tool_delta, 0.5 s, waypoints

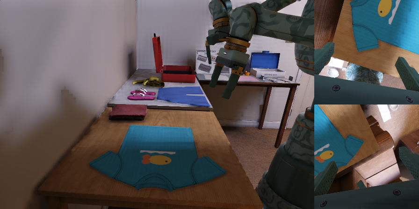R 278 97 798, 13 93 -33, 94 -22 -26, 110. L 199 166 590, -25 97 -1, -6 0 100, 110. Base. Camera 485, 1 35 94, 100 -2 0

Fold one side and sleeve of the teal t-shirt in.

R551464471521536461500 L500500500 B500500500
